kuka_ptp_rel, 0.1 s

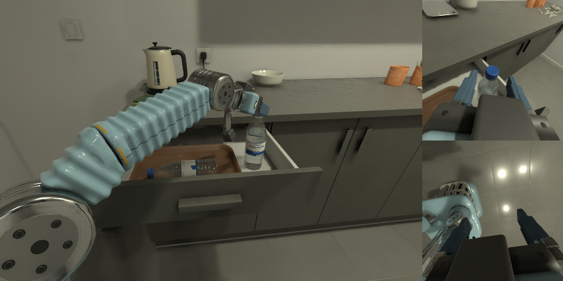R joints 74 -23 27 74 -3 111 -50, 230 -434 200, 0 0 -100, 0 -100 0, 94. L joints -39 32 10 62 -22 35 3, 582 -197 231, 64 -64 -42, -71 -70 0, 59. Torso joints 251. Camera 62 -12 421, 87 -10 -49, -11 -99 0

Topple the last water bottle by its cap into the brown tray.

R: PTP_REL {A1 -0.02, A2 -0.05, A3 -0.06, A4 0.03, A5 0.02, A6 0.00, A7 -0.03}
L: PTP_REL {A1 -0.10, A2 1.60, A3 0.00, A4 -1.80, A5 -0.04, A6 0.17, A7 -0.23}
L: GRIP(58.5)
